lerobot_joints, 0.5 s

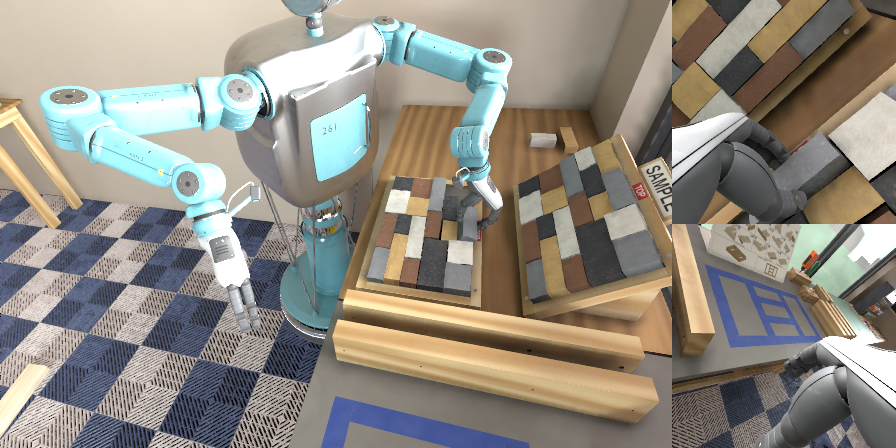R joints 58 112 -60 133 59 -53 66, 380 -475 164, 0 0 -100, 91 -42 0, 96, tips 15 -12 123, 21 106 124, 4 106 125. L joints 87 22 -93 93 62 -88 106, 506 80 40, -30 -18 -94, -78 -51 35, 31, tips 14 -24 124, 21 -69 126, 4 -70 126. Torso joints 260. Base. Camera 840 -612 715, -58 46 -67, 69 72 -10
{"right_j1.pos": 57.8, "right_j2.pos": 111.5, "right_j3.pos": -59.7, "right_j4.pos": 133.1, "right_j5.pos": 58.9, "right_j6.pos": -53.4, "right_j7.pos": 66.3, "right_grip.pos": 100, "right_thumb_x.pos": 15.0, "right_thumb_y.pos": -12.0, "right_thumb_z.pos": 123.1, "right_index_x.pos": 21.2, "right_index_y.pos": 105.6, "right_index_z.pos": 124.3, "right_middle_x.pos": 4.0, "right_middle_y.pos": 106.3, "right_middle_z.pos": 125.3, "left_j1.pos": 87.1, "left_j2.pos": 22.2, "left_j3.pos": -93.5, "left_j4.pos": 93.0, "left_j5.pos": 62.3, "left_j6.pos": -87.5, "left_j7.pos": 106.1, "left_grip.pos": 32, "left_thumb_x.pos": 13.9, "left_thumb_y.pos": -23.5, "left_thumb_z.pos": 124.1, "left_index_x.pos": 21.0, "left_index_y.pos": -68.6, "left_index_z.pos": 125.5, "left_middle_x.pos": 3.9, "left_middle_y.pos": -69.5, "left_middle_z.pos": 125.8, "t1.pos": 259.8, "forward.pos": 0.0, "left.pos": 0.0, "turn_left.pos": 0.0}

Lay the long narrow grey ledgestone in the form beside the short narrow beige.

{"right_j1.pos": 57.8, "right_j2.pos": 111.5, "right_j3.pos": -59.7, "right_j4.pos": 133.1, "right_j5.pos": 58.9, "right_j6.pos": -53.4, "right_j7.pos": 66.3, "right_grip.pos": 100, "right_thumb_x.pos": 15.0, "right_thumb_y.pos": -12.0, "right_thumb_z.pos": 123.1, "right_index_x.pos": 21.2, "right_index_y.pos": 105.6, "right_index_z.pos": 124.3, "right_middle_x.pos": 4.0, "right_middle_y.pos": 106.3, "right_middle_z.pos": 125.3, "left_j1.pos": 86.4, "left_j2.pos": 21.7, "left_j3.pos": -93.7, "left_j4.pos": 92.0, "left_j5.pos": 61.7, "left_j6.pos": -87.0, "left_j7.pos": 105.9, "left_grip.pos": 16, "left_thumb_x.pos": 16.9, "left_thumb_y.pos": -51.5, "left_thumb_z.pos": 115.0, "left_index_x.pos": 20.1, "left_index_y.pos": -50.3, "left_index_z.pos": 119.4, "left_middle_x.pos": 4.1, "left_middle_y.pos": -58.6, "left_middle_z.pos": 121.7, "t1.pos": 259.9, "forward.pos": -0.1, "left.pos": -0.2, "turn_left.pos": 0.0}
